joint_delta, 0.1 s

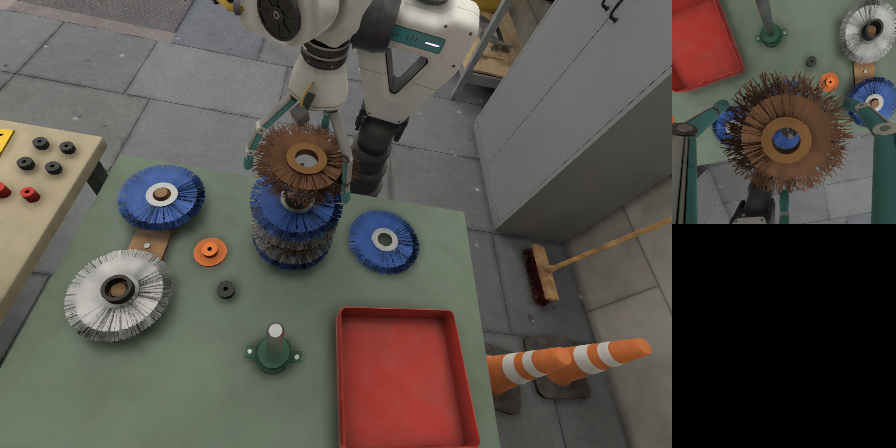R joints 121 49 -92 119 -66 98 15, 377 -135 321, 0 0 -100, -56 -83 0, 175, tips 0 -98 198, 89 52 195, -88 52 195. Torso joints 287. Base. Camera 785 -73 782, -54 3 -84, -21 96 17

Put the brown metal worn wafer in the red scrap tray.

R495429500432498498502499t500521506i471482509m529484508 B500500500
